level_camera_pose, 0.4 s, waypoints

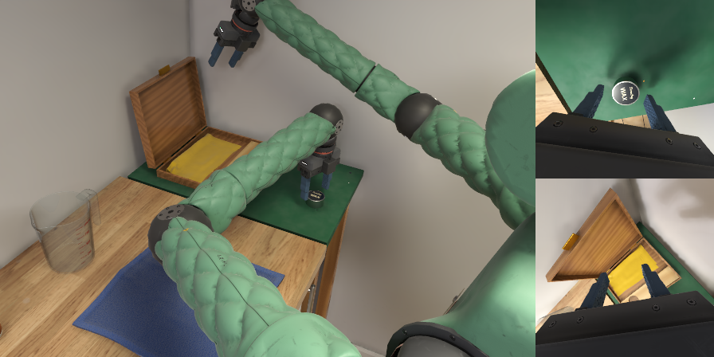R -93 514 1301, -41 89 20, 78 22 59, 58. L 178 763 1059, 1 100 0, 76 -1 65, 71. Base. Camera 1719, 4 57 82, 100 -6 0
R477629575459589520578522559058 L544691515501600500576499565071 B500500500

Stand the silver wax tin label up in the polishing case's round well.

L545692515
